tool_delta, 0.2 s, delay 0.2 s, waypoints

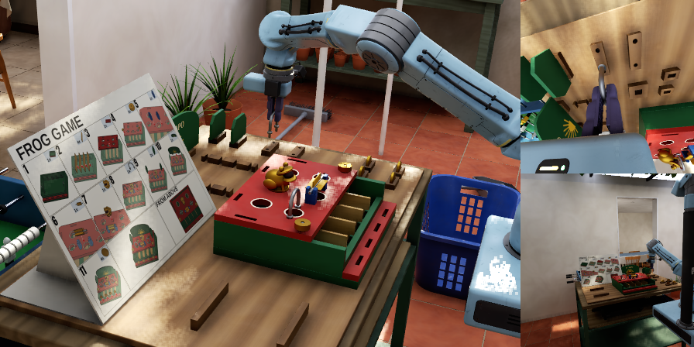R 67 621 1671, -1 100 0, 93 1 -38, 6. Camera 730, 2 42 91, 100 -5 0

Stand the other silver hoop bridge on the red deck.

R425558470499501499494
